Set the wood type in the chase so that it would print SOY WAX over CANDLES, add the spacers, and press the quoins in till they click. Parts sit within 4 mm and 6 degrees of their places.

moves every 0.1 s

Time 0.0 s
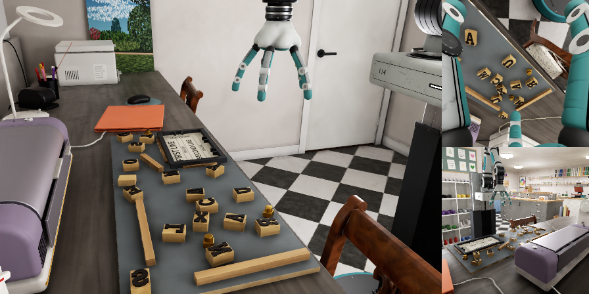C522 R532544456500600500519500402158t500410647i585472647m553573647r447573647l415472647e607412457

R501499501
B502496500
B509487500
B517474500
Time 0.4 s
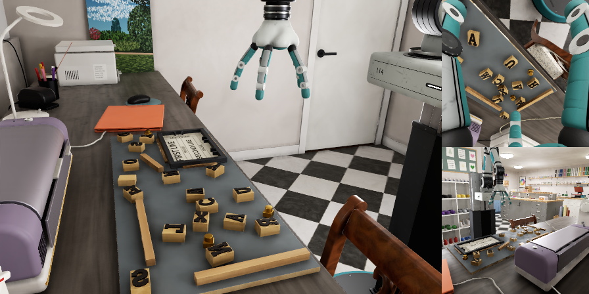C522 R530543458500600501519501402158t500410647i585472647m553573647r447573647l415472647e605412459

B525463500
B530455500
B532452500
B531453500
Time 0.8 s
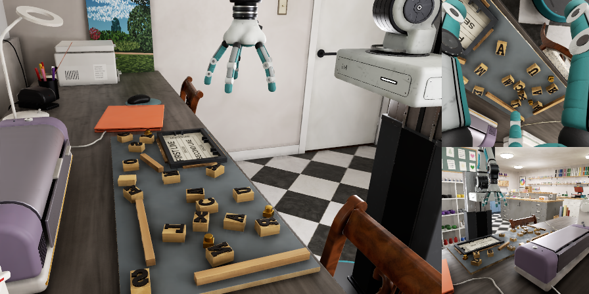C522 R512544476500600500519500402158t500410647i585472647m553573647r447573647l415472647e590412474

B528458500
R502499499 B523466500
B516477500
B507489500
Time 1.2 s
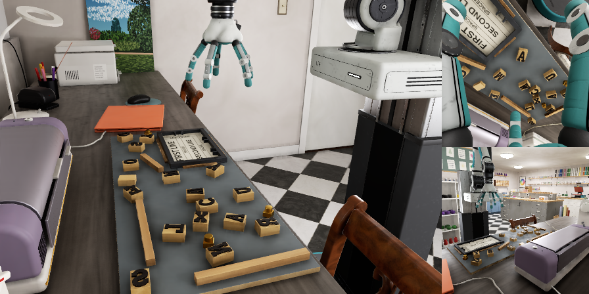C522 R501544487500600500519500402158t500410647i585472647m553573647r447573647l415472647e577412487

hold
hold
hold
hold
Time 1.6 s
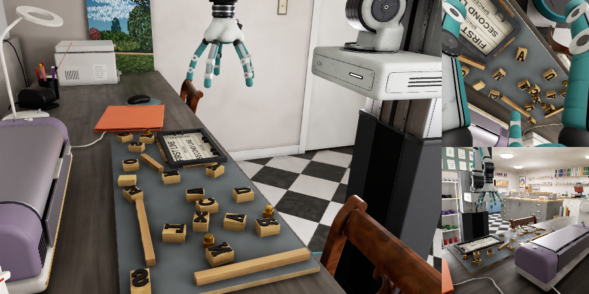C522 R502544486500600500519500402158t500410647i585472647m553573647r447573647l415472647e577412487

hold
hold
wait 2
Ri504499498l496499498
Ri512496494l488496494
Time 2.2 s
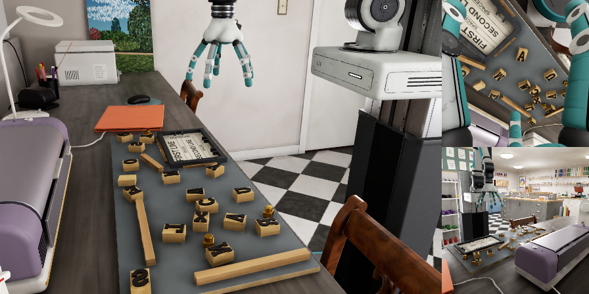C522 R502544486500600500519500402158t500410647i586472646m553573647r447573647l414472646e577412487

Ri513496493l487496493
Ri517494490l483494490
Ri513496491l487496491
Ri512496491l488496491
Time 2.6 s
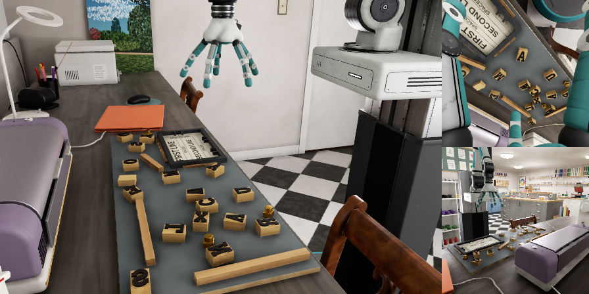C522 R502544486500600500519500402158t500410647i603466637m553573647r447573647l397466637e577412487

Ri510497492l490497492
hold
Rt500502500m499499500r501499500
R500500497500501500500t500505500m497496500r503496500
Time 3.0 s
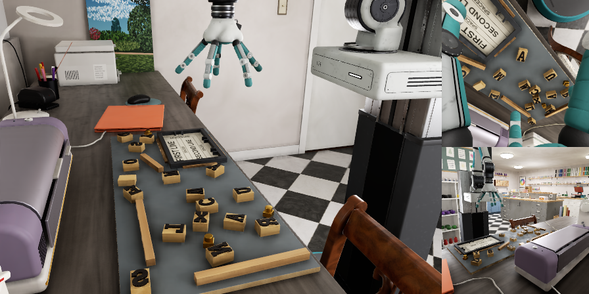C522 R502544486500600500519500402158t500410647i613463629m553573647r447573647l387463629e577412487

R500501493500502500500t500508500m495493500r505493500
R499503487500504500500t500510500m494492500r506492500
R498504482500505500500t500510500m494492500r506492500
R497506478500506500500t500508500m494492500r506492500
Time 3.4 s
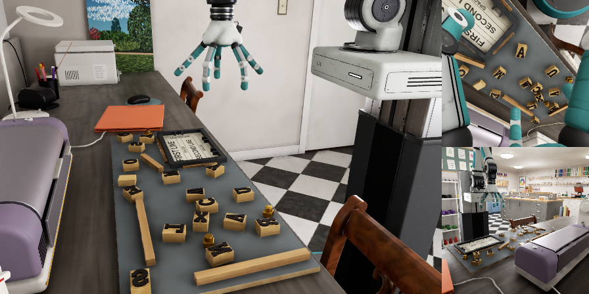C522 R501545481500600501514500401141t500422647i613463629m546564647r454564647l387463629e575413486

R497508477499507500500t500506500m494491500r506491500
R497509476499507500500t500505500m494491500r506491500
R497509476500506500500t500506500m494491500r506491500
R497510476500506501500t500507500m494491500r506491500
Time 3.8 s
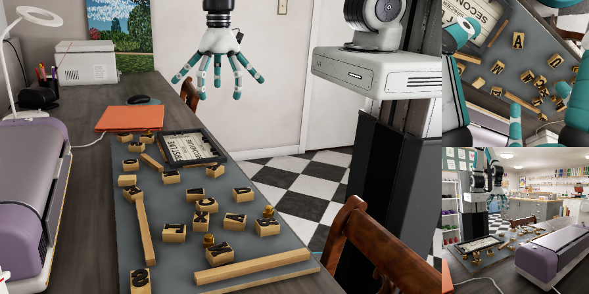C522 R499549470501600501504501400120t500429647i613463629m539553647r461553647l387463629e570415483

R497510476499507501500t500507500m493491500r507491500
R498511477499507500500t500508500m493491500r507491500
R498512477499507500500t500508500m493491500r507491500
R497512476499507500500t500508500m493491500r507491500
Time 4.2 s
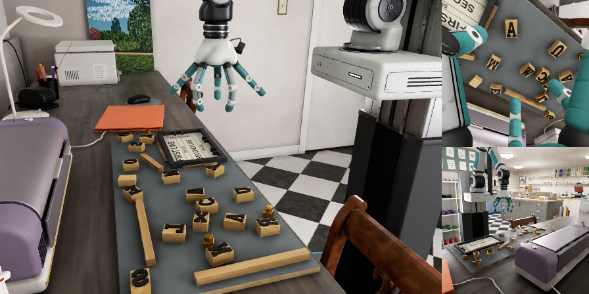C522 R498554459500600500494500400096t500438647i613463629m531543647r469543647l387463629e564417478

R497512476500507500500t500508500m493490500r507490500
R497513477500506500500t500508500m493490500r507490500
R497513477499506501500t500510500m493490500r507490500
R498514477499507501500t500511500m497495500r503495500
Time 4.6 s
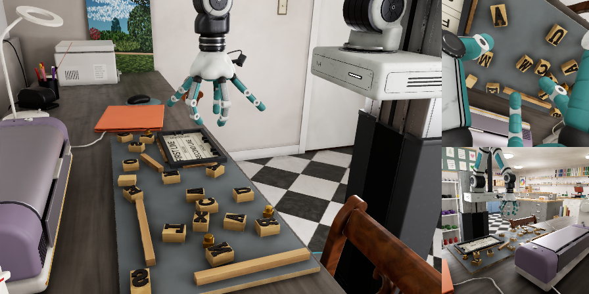C522 R496560448500600500484500401072t500448647i613463629m524532647r476532647l387463629e558421473

R498514477499507500500t500511500m497496500r503496500
R497515476500507500500t500511500
R497515476500507500500t500503499m498497499r502497499
R497516476499507500500t500509497i498501502m494492497r506492497l502501502
